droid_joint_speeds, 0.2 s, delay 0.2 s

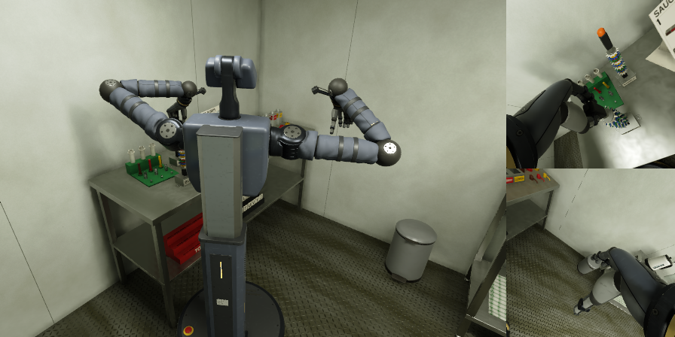R joints 114 99 -69 134 -96 107 -123, 331 -429 1179, 0 0 -100, 87 -50 0, 96, tips 15 -12 123, 21 106 124, 4 106 125, -13 107 122, -28 104 102. L joints 140 61 -121 133 84 -105 119, 409 317 1123, 0 0 -100, -52 -85 0, 20, tips 15 -29 124, 24 -64 125, 7 -65 125, -10 -43 56, -22 -42 51. Torso joints 704. Base. Camera -953 -188 1613, 88 9 -46, 11 -99 2

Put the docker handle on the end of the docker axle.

[0.00, 0.00, 0.01, 0.01, 0.01, 0.01, 0.01, 0.00, 0.000, 0.000, 0.000, 0.000, 0.000, 0.000, 0.000, 0.000, 0.000, 0.000, 0.000, 0.000, 0.000, 0.000, 0.000, 0.00, 0.02, -0.01, 0.01, -0.02, 0.00, -0.01, 0.95, 0.000, 0.000, 0.000, 0.000, 0.000, 0.000, 0.000, 0.000, 0.000, 0.000, 0.000, 0.000, 0.000, 0.000, 0.000, 0.000, 0.000, 0.000, 0.00]
